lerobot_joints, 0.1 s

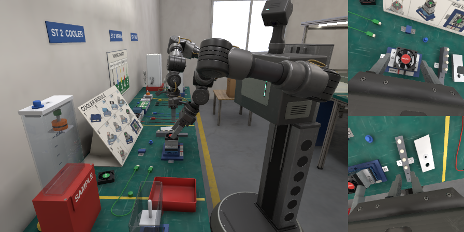R joints 111 26 -114 115 -69 10 12, 475 -189 109, 0 -1 -100, -26 -96 1, 24. L joints 106 -2 -110 114 -71 -28 10, 512 -18 108, 55 -15 -82, -27 -96 0, 80. Torso joints 652. Base. Camera 701 826 506, -21 -91 -35, -97 22 -1
{"right_j1.pos": 110.7, "right_j2.pos": 26.0, "right_j3.pos": -114.1, "right_j4.pos": 115.4, "right_j5.pos": -69.3, "right_j6.pos": 10.5, "right_j7.pos": 12.5, "right_grip.pos": 22, "left_j1.pos": 105.8, "left_j2.pos": -1.8, "left_j3.pos": -110.1, "left_j4.pos": 114.1, "left_j5.pos": -70.7, "left_j6.pos": -28.0, "left_j7.pos": 10.2, "left_grip.pos": 73, "t1.pos": 652.4, "forward.pos": 0.0, "left.pos": 0.0, "turn_left.pos": 0.0}

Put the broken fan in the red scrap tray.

{"right_j1.pos": 110.7, "right_j2.pos": 26.0, "right_j3.pos": -114.1, "right_j4.pos": 115.3, "right_j5.pos": -69.3, "right_j6.pos": 10.5, "right_j7.pos": 12.5, "right_grip.pos": 22, "left_j1.pos": 104.6, "left_j2.pos": -1.8, "left_j3.pos": -111.5, "left_j4.pos": 112.0, "left_j5.pos": -68.6, "left_j6.pos": -28.9, "left_j7.pos": 7.7, "left_grip.pos": 73, "t1.pos": 651.9, "forward.pos": 0.0, "left.pos": 0.0, "turn_left.pos": 0.0}
